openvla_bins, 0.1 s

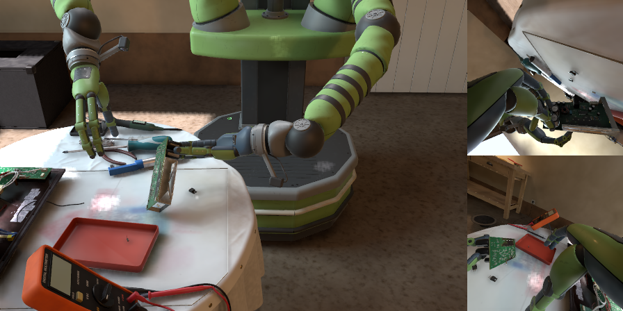R -257 -31 983, 22 93 28, -2 29 -96, 118, tips 15 -28 141, 23 110 144, 6 110 144. L -108 -9 986, -94 6 -34, 34 4 -94, 25, tips 13 -20 147, 24 -57 146, 6 -63 143. Camera 604, -2 -85 -52

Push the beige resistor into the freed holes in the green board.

128 128 128 128 128 128 255 128 128 128 128 128 128 128 128 128 128 128 128 128 128 128 23 128 128 128 128 128 128 128 128 128
